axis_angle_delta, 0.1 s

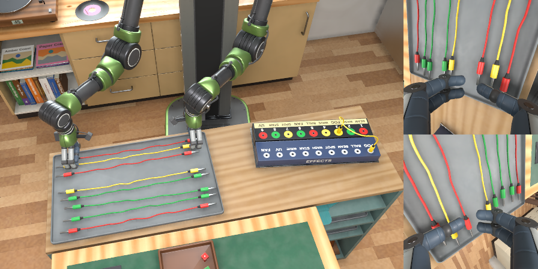R 563 -513 56, 48 3 -88, 88 -3 48, 18, tips 0 -18 129, 12 17 131, -12 17 131. L 499 -89 60, 40 -3 -92, -90 -19 -38, 18, tips 0 18 129, 12 -17 131, -12 -17 131. Base. Camera 1332 -92 1269, -59 2 -81, 5 100 0

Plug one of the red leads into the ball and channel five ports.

right position: 0.2 -4.3 -0.8; rotation: -0.69 0.63 0.35 15.9; gripper: 1.8; thumb: 0.0 0.0 0.0; index: 0.0 0.0 0.1; middle: 0.0 0.0 0.0
left position: -0.8 -1.1 -0.8; rotation: 0.88 -0.44 0.18 13.5; thumb: 0.0 0.0 0.0; index: 0.0 0.0 0.0; middle: 0.0 0.0 0.0
base: 0.0 0.0 0.0
